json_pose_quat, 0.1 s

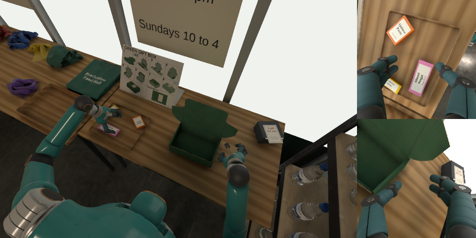R 538 -196 151, 70 12 -70, 58 -68 46, 58, tips 0 -40 146, 12 35 147, -12 35 147. L 440 414 100, 28 -17 -94, -93 -27 -23, 80, tips 0 49 146, 12 -47 147, -12 -47 147. Base. Camera 128 -106 904, 51 23 -83, 44 -90 2
{"right": {"position": [0.538, -0.196, 0.151], "rotation": [0.101, 0.835, 0.390, 0.374], "gripper": 0.058, "thumb": [0.000, -0.040, 0.146], "index": [0.012, 0.035, 0.147], "middle": [-0.012, 0.035, 0.147]}, "left": {"position": [0.440, 0.414, 0.100], "rotation": [0.018, -0.781, 0.602, -0.167], "gripper": 0.080, "thumb": [0.000, 0.049, 0.146], "index": [0.012, -0.047, 0.147], "middle": [-0.012, -0.047, 0.147]}, "base": [0.000, 0.000, 0.000]}

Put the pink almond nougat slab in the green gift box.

{"right": {"position": [0.538, -0.200, 0.154], "rotation": [0.145, 0.801, 0.440, 0.378], "gripper": 0.048, "thumb": [0.000, -0.035, 0.145], "index": [0.012, 0.032, 0.146], "middle": [-0.012, 0.031, 0.146]}, "left": {"position": [0.426, 0.462, 0.094], "rotation": [0.049, -0.720, 0.680, -0.128], "gripper": 0.082, "thumb": [0.000, 0.050, 0.146], "index": [0.012, -0.049, 0.147], "middle": [-0.012, -0.049, 0.147]}}
